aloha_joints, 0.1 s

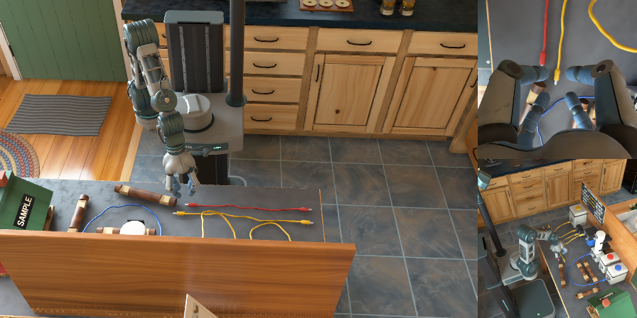R joints 75 -102 3 137 0 25 63, 395 -12 112, 23 12 -97, 79 -60 12, 42, tips 0 -31 157, 30 0 157, 0 31 157, -31 0 157. Torso joints 591. Base. Camera 1458 169 1401, -68 0 -73, -1 100 1
[1.316, -1.785, 0.053, 2.395, 0.000, 0.433, 1.100, 0.26, 0.000, -0.031, 0.157, 0.030, 0.000, 0.157, 0.000, 0.031, 0.157, -0.031, 0.000, 0.157, 0.591, 0.000, 0.000, 0.000]

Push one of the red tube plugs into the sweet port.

[1.541, -1.931, 0.106, 2.398, -0.021, 0.368, 1.168, 0.27, 0.000, -0.031, 0.157, 0.031, 0.000, 0.157, 0.000, 0.031, 0.157, -0.031, 0.000, 0.157, 0.591, 0.000, 0.000, 0.000]
